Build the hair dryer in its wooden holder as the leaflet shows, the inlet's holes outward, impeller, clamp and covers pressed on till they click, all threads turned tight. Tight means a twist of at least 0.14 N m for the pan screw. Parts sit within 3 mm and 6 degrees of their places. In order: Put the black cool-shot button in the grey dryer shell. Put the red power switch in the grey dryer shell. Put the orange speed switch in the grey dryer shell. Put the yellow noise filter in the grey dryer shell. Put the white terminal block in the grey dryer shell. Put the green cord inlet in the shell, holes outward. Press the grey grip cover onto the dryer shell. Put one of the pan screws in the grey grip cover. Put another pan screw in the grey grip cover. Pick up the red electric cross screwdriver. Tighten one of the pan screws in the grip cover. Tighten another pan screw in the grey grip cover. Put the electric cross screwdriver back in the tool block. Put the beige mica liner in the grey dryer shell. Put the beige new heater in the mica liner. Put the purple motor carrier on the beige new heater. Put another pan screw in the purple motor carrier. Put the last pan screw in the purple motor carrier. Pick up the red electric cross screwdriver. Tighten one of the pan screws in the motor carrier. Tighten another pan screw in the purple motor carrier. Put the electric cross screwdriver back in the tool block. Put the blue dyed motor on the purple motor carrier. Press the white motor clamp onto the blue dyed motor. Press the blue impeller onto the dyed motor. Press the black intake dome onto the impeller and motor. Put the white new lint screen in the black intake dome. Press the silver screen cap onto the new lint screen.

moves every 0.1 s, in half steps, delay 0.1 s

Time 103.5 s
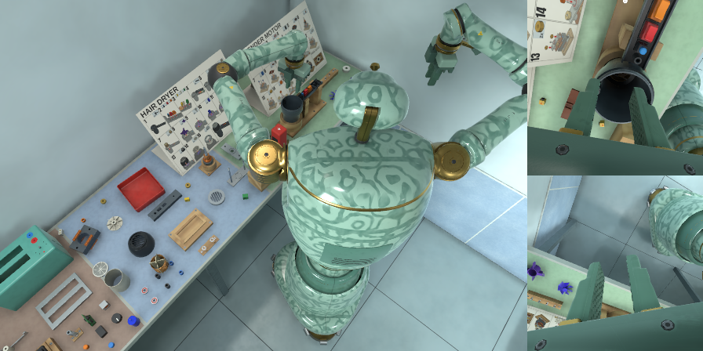C559 R628720467500600500498500400025e681689424 L519763500500600501584501445032e463702458

L397510422498480500500
L397508422498480500500
L397508422498480500500
L397508422498480500500
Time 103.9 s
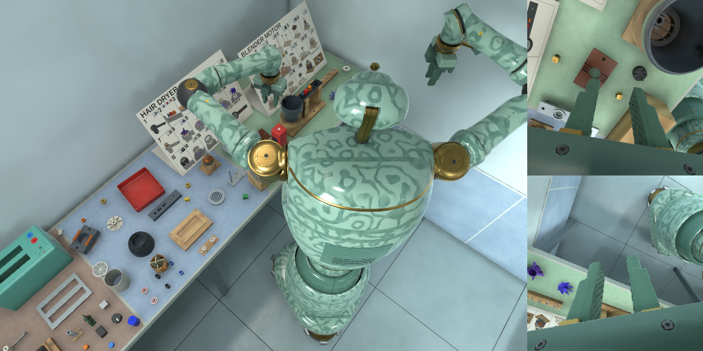C559 R628720467500600500498500400025e681689424 L497765484500600501591501458032e441703442

L397508422498480500500
L397508422498480500500
L397508422498480500500
L397510420498480500500
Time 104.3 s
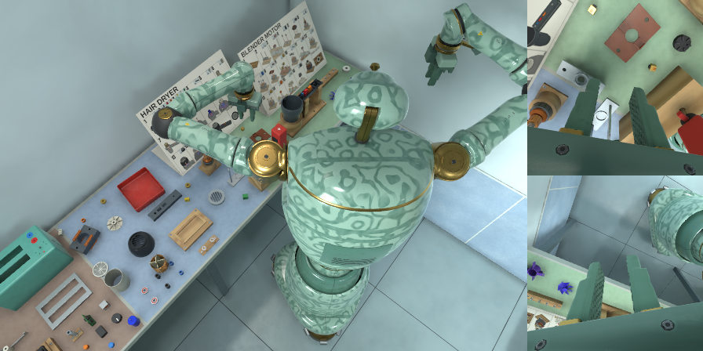C559 R628720467500600500498500400025e681689424 L475766468500600501596500472032e425708419

L399510420498480500500
L403508417498480500500
L406508414498480500500e501546367
L409510409498480500500e514550369
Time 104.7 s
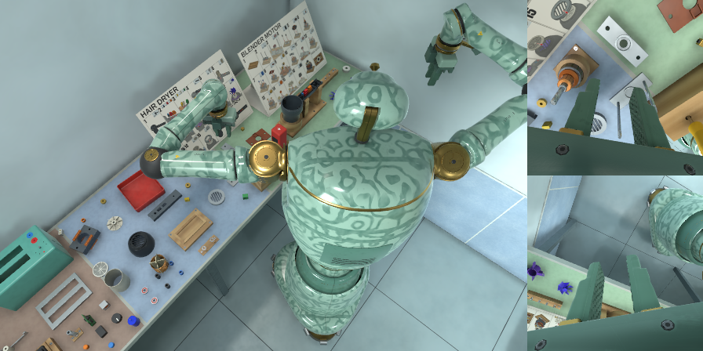C559 R628720467500600500498500400025e681689424 L454768451500600501599500486032e419716390

L414510404498480500500e527546373
L421508397498480502500e539538374
L427508394498480502500e549534385
L430510391498480500500e559532391
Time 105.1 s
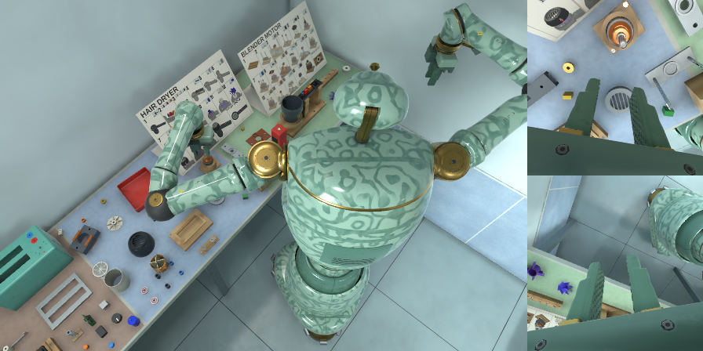C559 R628720467500600500498500400025e681688424 L436770430500600501600500501032e424726362

L435516392498482500500e565532402
L443536403498484500500e566542420
L452558420498486500500
L469578445498490500500e549544466
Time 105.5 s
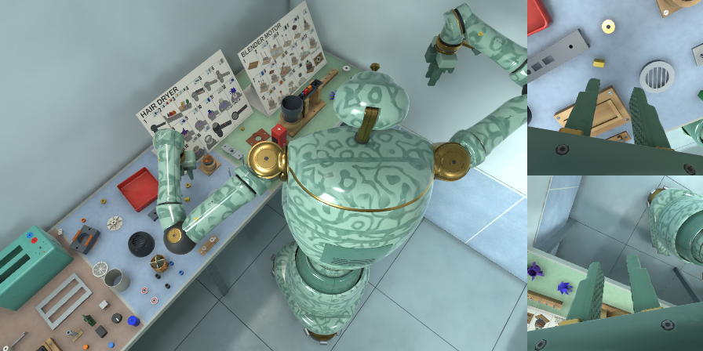C559 R628720467500600500498500400025e681689424 L423775409500600501599499514032e437734341

L484590468498494502500e534524475
L493582485e516508489
L497562494e505496493
L500534498
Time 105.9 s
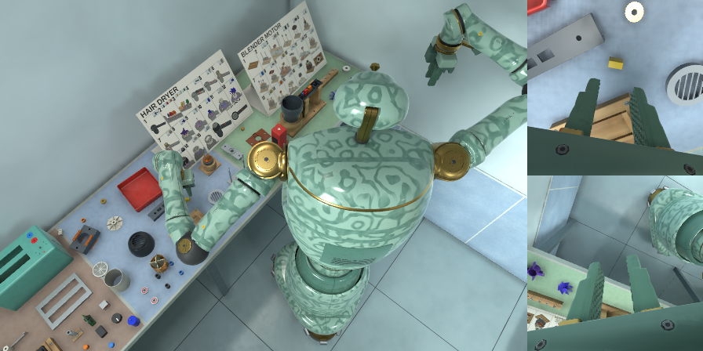C559 R628720467500600500498500400025e681689424 L419793403500600500598500518032e445741336

L500510498
hold
hold
L498518509500494500500e489494508
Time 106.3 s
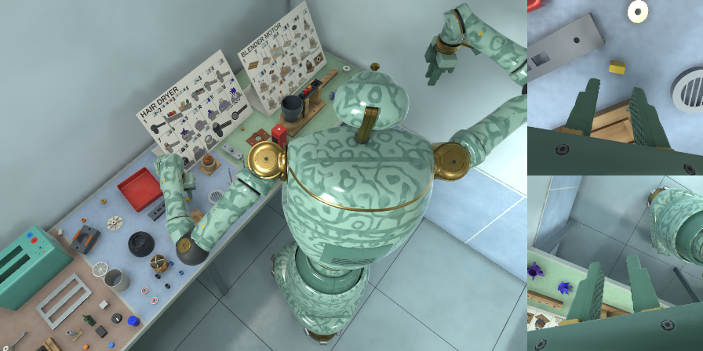C559 R628720467500600500498500400025e681688424 L419795403499600500598501518032e445740335

L495536515500488500500e483494516
L496540513500490500500e483492516
L499534506e487488509
L500520500500498500500e493490503
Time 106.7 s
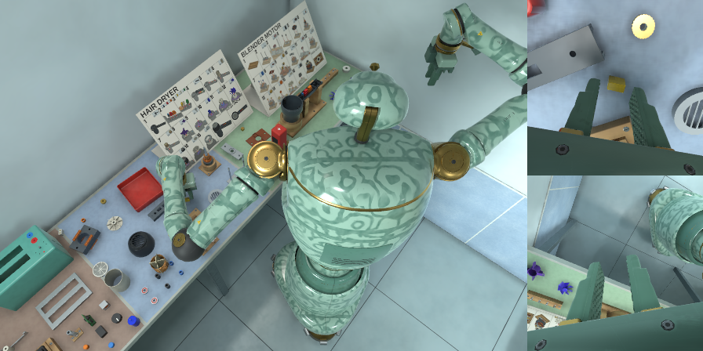C559 R628720467500600500498500400025e681689424 L418803406500600500597500524032e442739337

L500506500
hold
hold
L500500500500500500482
hold
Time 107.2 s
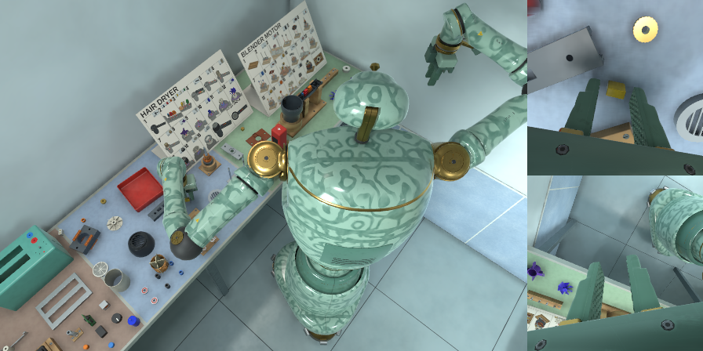C559 R628720467500600500498500400025e681688424 L418804406500600500597500524032e441738338

hold
hold
L500490498
L500472498500500500496e491464494
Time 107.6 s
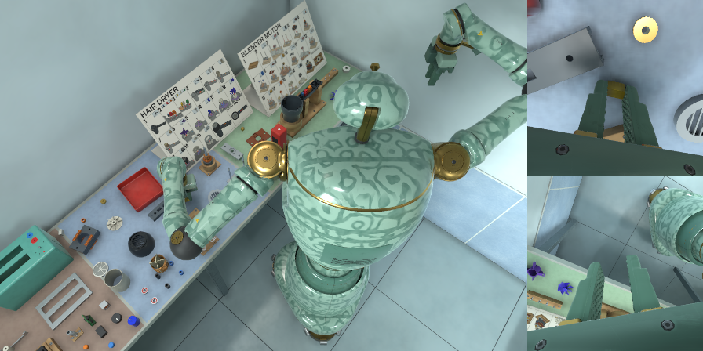C559 R628720467500600500498500400025e681688424 L418804406500600500597500524017e441738338

Re500500500 L498444498e481428496
L500414500e482414493
L503394506e489420494
L509382513500502500500e490432502
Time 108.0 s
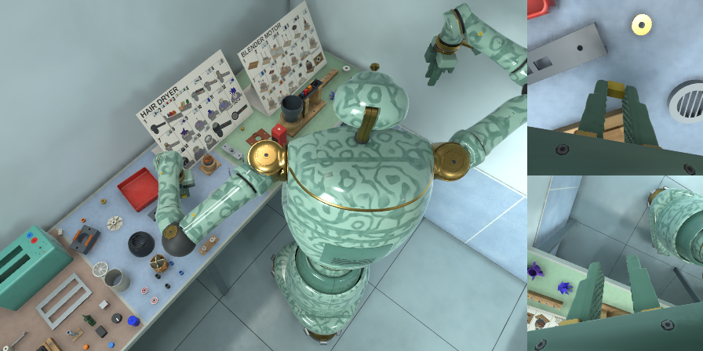C559 R628720467500600500498500400025e681688424 L418793406500600500597501524017e438725337

L521390535500508500500e481442518
L539412564500514498500e462452548
L553442588500516498500e449466573
L564468602500518500500e443482596
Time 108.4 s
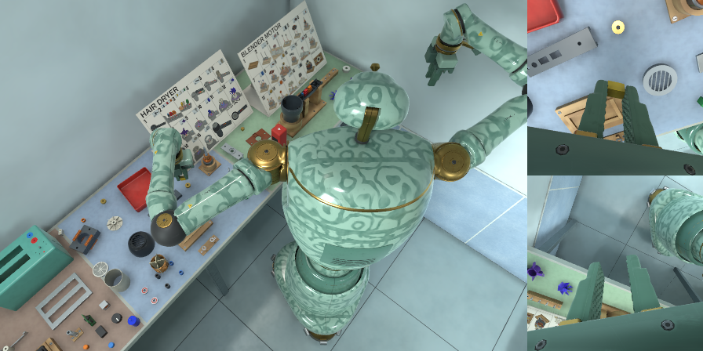C559 R628720467500600500498500400025e681688424 L423771413500600500598500519017e434712342

L571484604500520500500e445492606
L575490602502522500500e453504617
L578490599502522500500
L582488596502522500500
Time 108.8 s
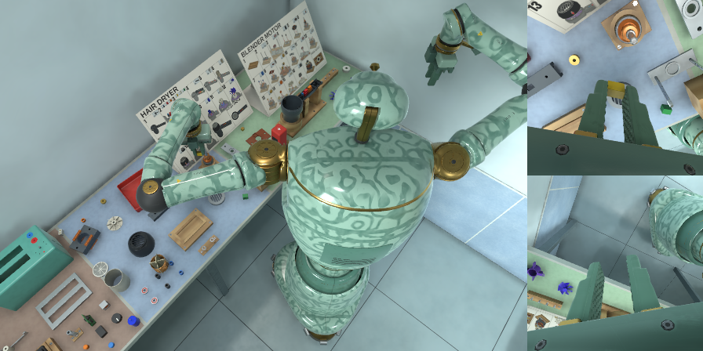C559 R628720467500600500498500400025e681688424 L438766435500600499600500504017e422710364

L585490594502520500500
L588490589502520500500
L593488584502522500500
L595488582500522500500
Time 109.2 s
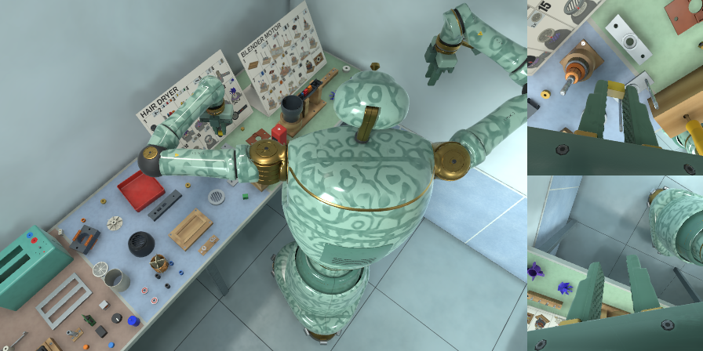C559 R628720467500600500498500400025e681688424 L457764455500600500599500489017e419713393

L595490582500520500500
L595490582502520500500
L597488581502522500500
L597488581502522500500
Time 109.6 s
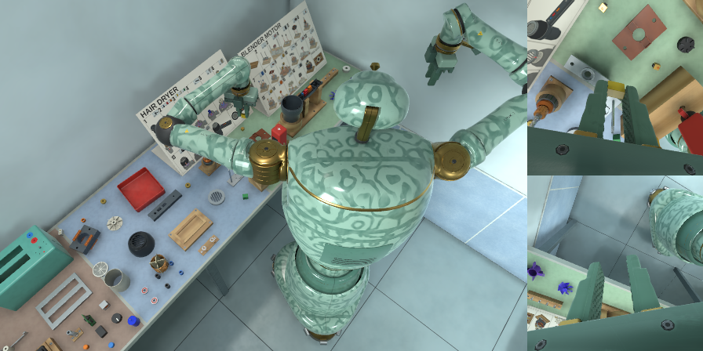C559 R628720467500600500498500400025e681688424 L477762473500600499596500474017e426717422

L595490582502520500500
L595490580502520500500
L595490582502522500500
L595490582502522500500
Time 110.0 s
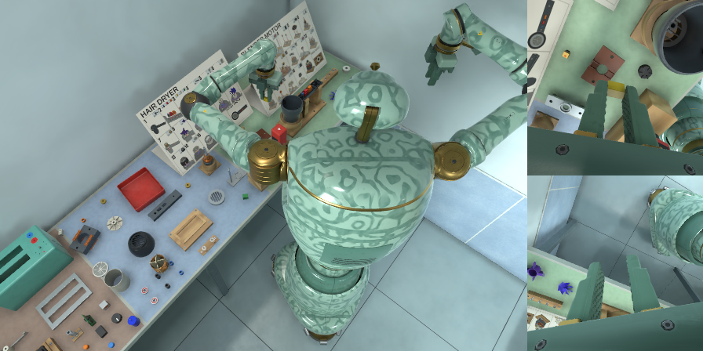C559 R628720467500600500498500400025e681688424 L498760490499600499591500459017e443717445

L595490582504520499500
L593488580504520499500
L588492577502520500500
L583500574502520498500
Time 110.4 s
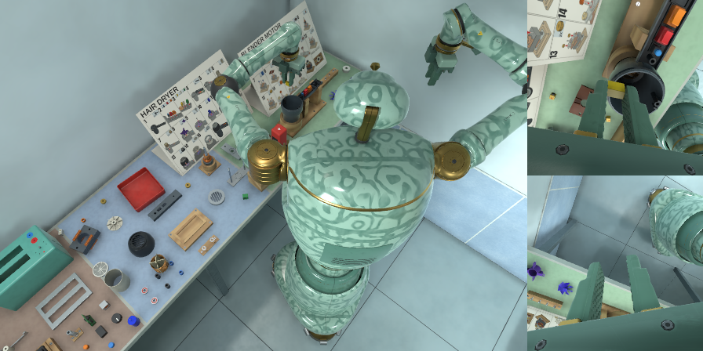C559 R628720467500600500498500400025e681688424 L519758507499600499584500445017e466716460

L567512563504516499500
L547526544504512499500
L530536529504508499500
L514544518
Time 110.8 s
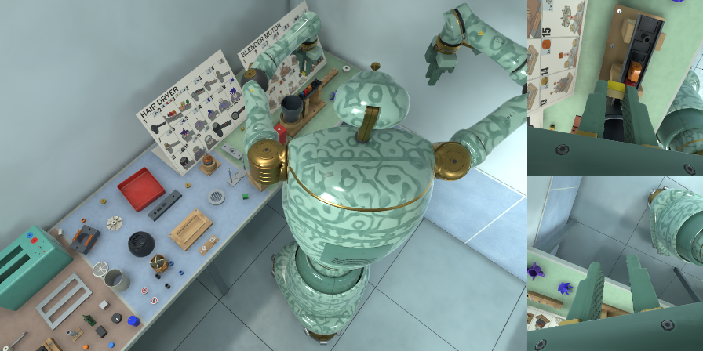C559 R628720467500600500498500400025e681688424 L535760520500600499576499435017e488717466

L504536509
L498516502
hold
hold
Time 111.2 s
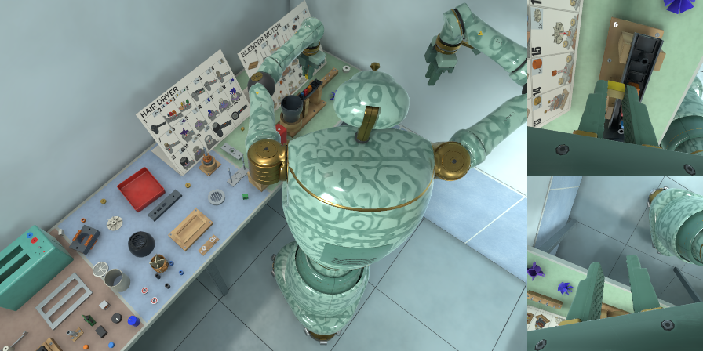C559 R628720467500600500498500400025e681688424 L537767522500600500575500434017e492721466

L498500500
hold
hold
L516502487
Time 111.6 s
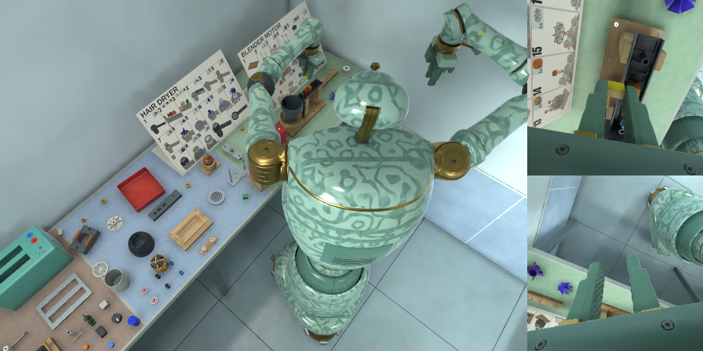C559 R628720467500600500498500400025e681688424 L537768522500600500575500434017e492721466

L528508474
L526520477
L517532484498500500500
L507534493
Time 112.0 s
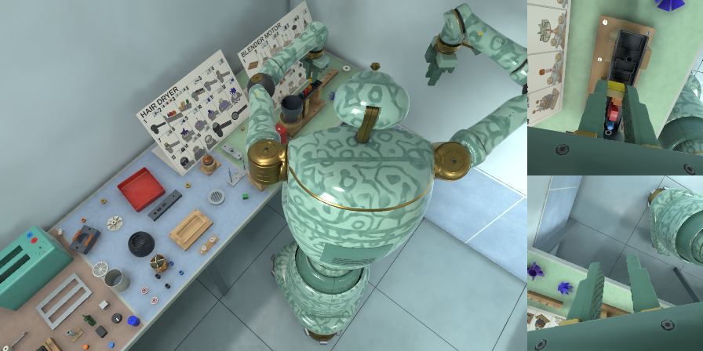C559 R628720467500600500498500400025e681688424 L541770519500600501575500434017e492723465

L502526498
L500520498
L500518498
L500512500
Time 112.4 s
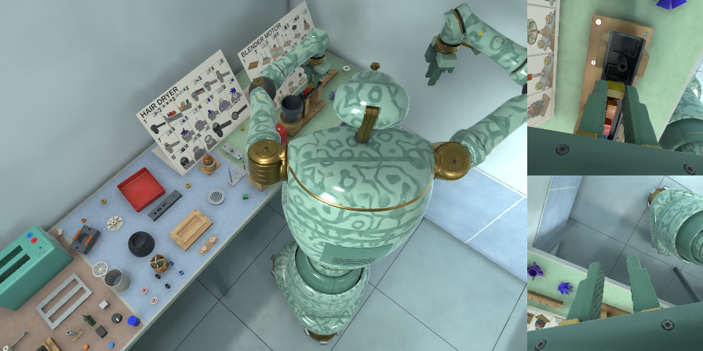C559 R628720467500600500498500400025e681688424 L542776518500600500575500434017e493726465

hold
hold
L500502500500502500511
L500500500
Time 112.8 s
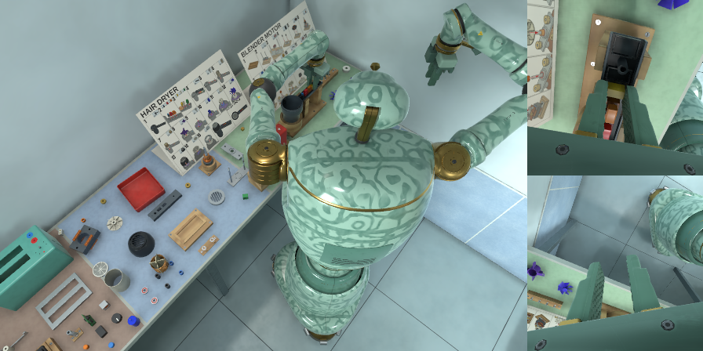C559 R628720467500600500498500400025e681688424 L542777518500600500575500434017e493727465

hold
hold
hold
hold
L500494498
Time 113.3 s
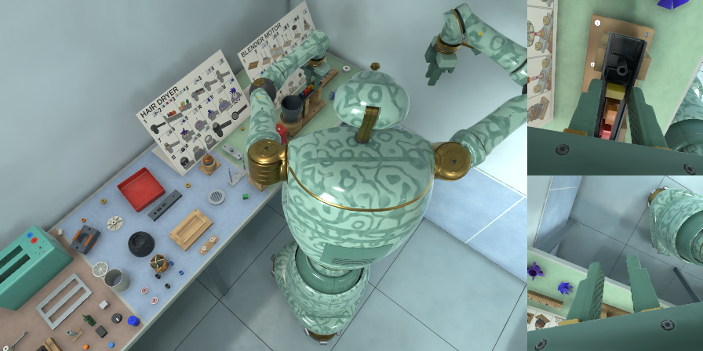C559 R628720467500600500498500400025e681688424 L542777518500600500575500434028e493727465

L500474498
L496456499500498500500
L480452494500488502500
L463458487501478506500
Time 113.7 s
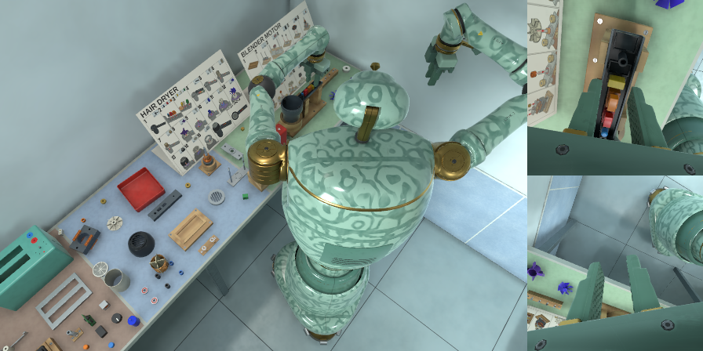C559 R628720467500600500498500400025e681688424 L542771518500600500576500435028e492725465

L448470484502470508500
L440480483502466508500
L437486479504464509500
L433488478504462509500
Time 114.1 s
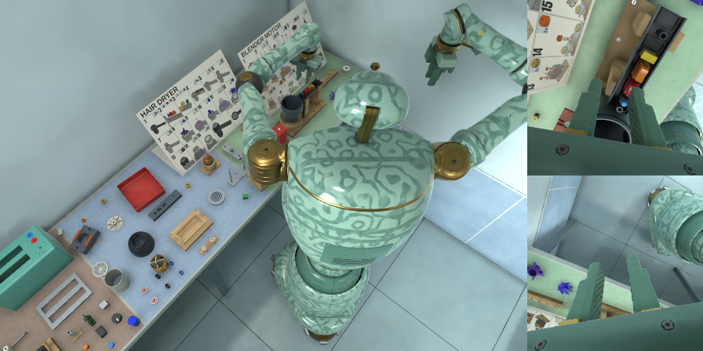C559 R628720467500600500498500400025e681688424 L530766515494600501589506454028e482719465

L416490475506454511500
L395488471509442515500
L381486466511434516500
L376484461513430516500
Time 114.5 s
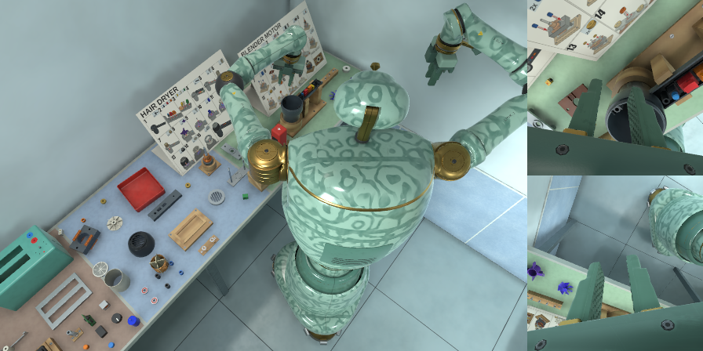C559 R628720467500600500498500400025e681688424 L511763509484599503598516491028e467714460

L374484461517430515500e417472451
L372484461519430517500e422478446
L373486463521430516500
L377484465523434516500
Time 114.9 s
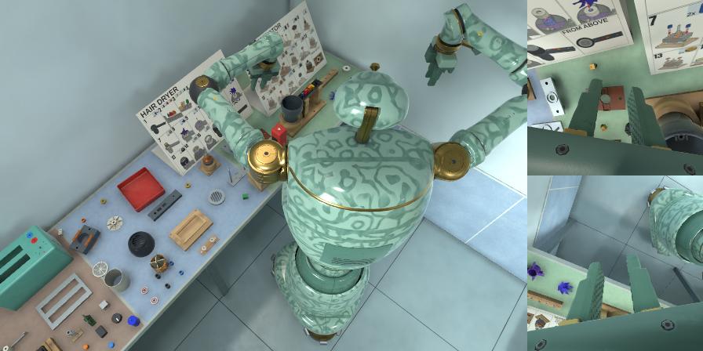C559 R628720467500600500498500400025e681689424 L484760501471596505587524543028e449708450

L394486467521444512500
L415490473518454511500
L431492481516464509500
L442494485514470508500
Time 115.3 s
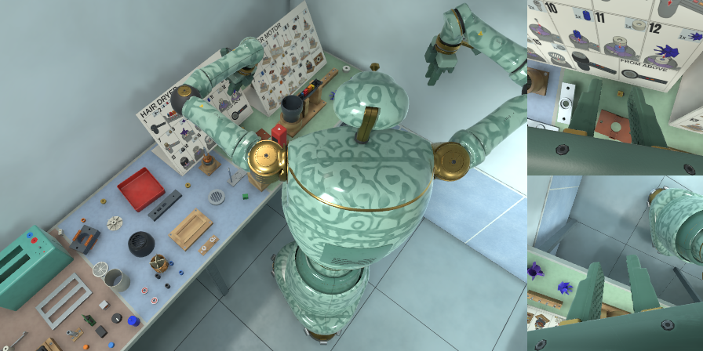C559 R628720467500600500498500400025e681688424 L462758495461592506561521576028e437705438

L446496484514472508500
L446500484514472508500
L452508485511476506500
L463514489509482504500
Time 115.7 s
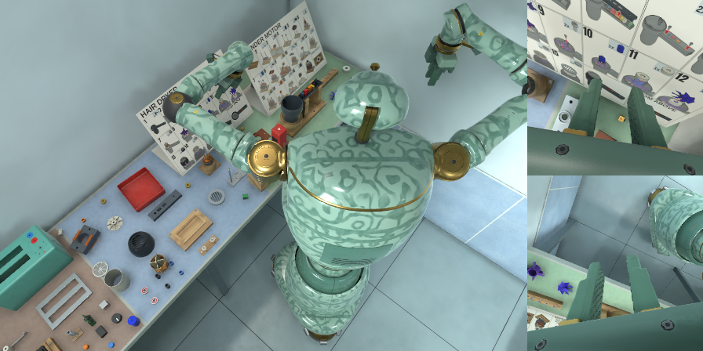C559 R628720467500600500498500400025e681688424 L451758492455589507543515589028e432705431

L480512494505490503500
hold
hold
hold
hold
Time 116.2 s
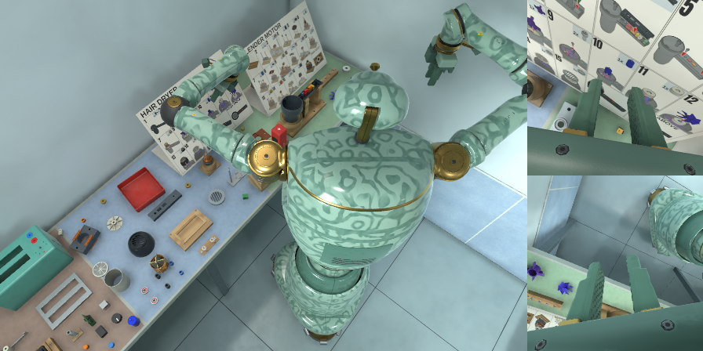C559 R628720467500600500498500400025e681688424 L447760491453588506537513592028e430706428

B496504503
B490510508
B483517513
B476523518
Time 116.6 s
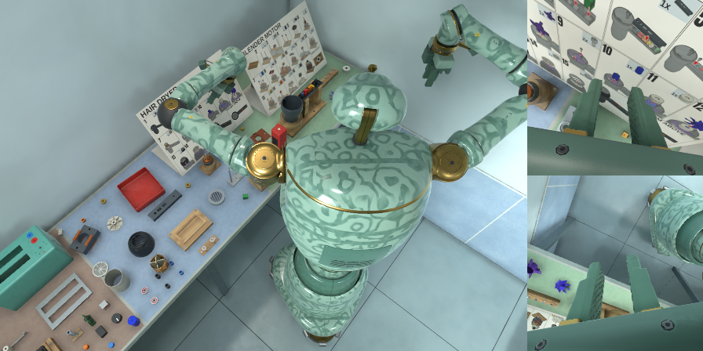C559 R624720466499600500499500400025e679688423 L443760487453588505535513593028e428706425

B471528522
B467531525
B466533526
B466533526
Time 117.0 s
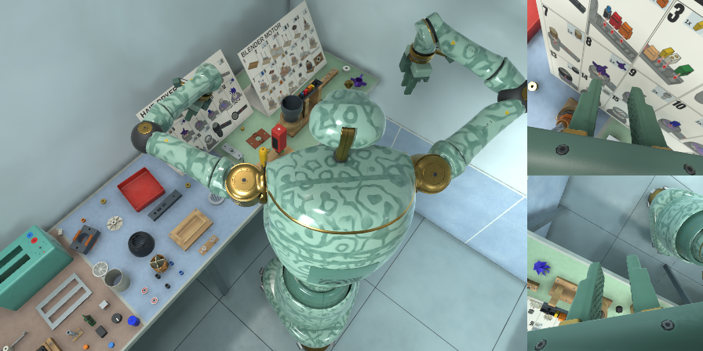C559 R604720457500600500506500400025e664688419 L422760466453588502529513595028e413706405

L500498498 B467531525
B470528522
B476524519
B482518514
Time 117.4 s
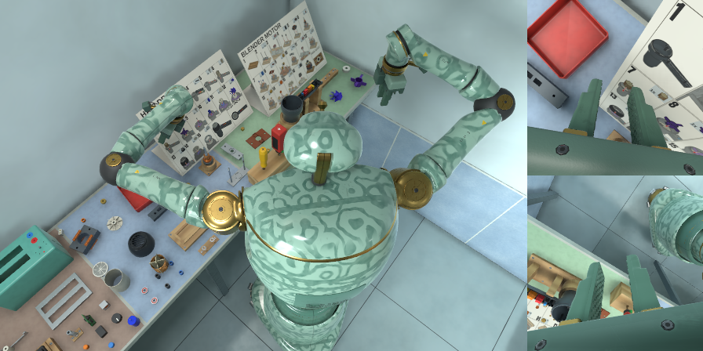C559 R585720446500600500513500401025e646688413 L402759442453588499522513597028e397706380

B489511509
B495505504
B496505504
B492511507
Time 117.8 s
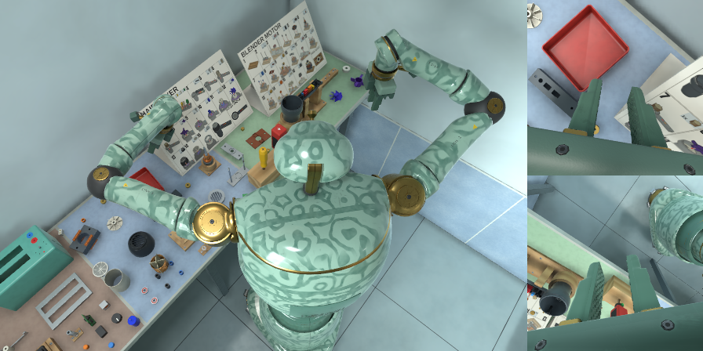C559 R578720443500600500516500401025e639688410 L396759434453588498520513597028e391706370

B486519512
B481526517
B477532522
B474535524
